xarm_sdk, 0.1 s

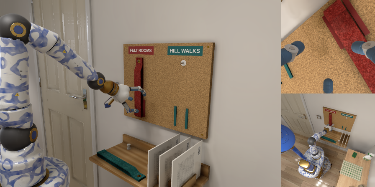R 565 -79 304, 87 -11 -49, 49 38 79, 82, tips 0 -49 146, 42 25 147, -42 25 146. Base. Camera -174 -738 554, 74 64 -21, 65 -76 0
arm.set_servo_cartesian([564.7, -78.9, 304.2, 121.9, 22.3, 96.4])
arm.set_gripper_position(492)
arm.move_thumb(0.0, -49.4, 146.4)
arm.move_index(42.3, 24.6, 146.7)
arm.move_middle(-42.5, 24.6, 146.3)
base.move(0.0, 0.0, 0.0)

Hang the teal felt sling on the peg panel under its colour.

arm.set_servo_cartesian([551.6, -86.8, 265.3, 131.6, 18.8, 96.3])
arm.set_gripper_position(494)
arm.move_thumb(0.0, -49.7, 146.4)
arm.move_index(42.4, 24.7, 146.7)
arm.move_middle(-42.8, 24.8, 146.3)
base.move(-0.1, 0.0, 0.0)
